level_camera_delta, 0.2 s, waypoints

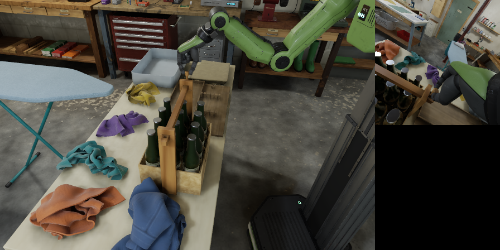R 1 441 907, -2 99 -11, -98 0 19, 4, tips 16 33 124, 16 59 125, 7 45 63, -10 43 55. Base. Camera 773, 0 61 79, 100 -1 0

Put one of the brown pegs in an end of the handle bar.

R500503500500500500496t501510497i501490497m500500500r500500500 B500500500
